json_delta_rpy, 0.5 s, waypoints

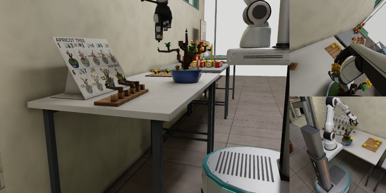R 606 -4 1015, 3 1 -100, 30 -95 0, 44, tips 21 32 176, 34 97 178, 9 98 178, -14 60 80, -31 59 72. Base. Camera 69 1471 945, 39 -90 -19, -92 -39 -2

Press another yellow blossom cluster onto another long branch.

{"arm": {"position": {"x": -3.1, "y": 4.8, "z": 3.7}, "rotation": {"roll": 0.8, "pitch": 0.2, "yaw": -2.5}, "grip": 0.21, "thumb": {"thumb_x": 2.3, "thumb_y": 28.5, "thumb_z": -7.9}, "index": {"index_x": -2.0, "index_y": -14.5, "index_z": -3.7}, "middle": {"middle_x": -0.4, "middle_y": -13.8, "middle_z": -4.9}, "ring": {"ring_x": -0.2, "ring_y": 0.3, "ring_z": -0.1}, "little": {"little_x": 1.1, "little_y": 0.0, "little_z": 0.6}}}
